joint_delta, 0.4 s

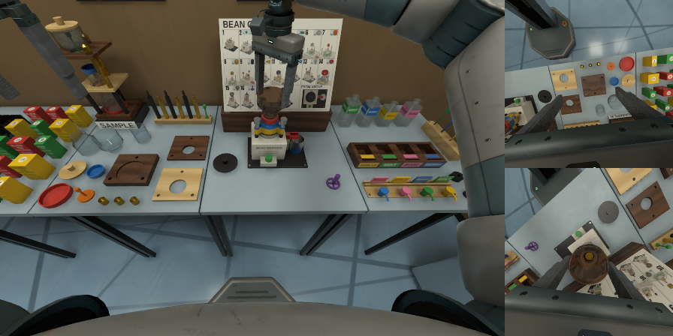R joints 106 20 -92 83 -75 95 -71, 649 -67 234, 0 0 -100, 71 70 0, 91. L joints 130 64 -99 107 -64 111 -134, 479 408 351, 0 0 -100, 0 100 0, 128. Torso joints 677. Base. Camera 131 1 545, 61 -1 -79, -1 -100 0

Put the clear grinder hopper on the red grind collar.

R492503497508494493504497 B500500500
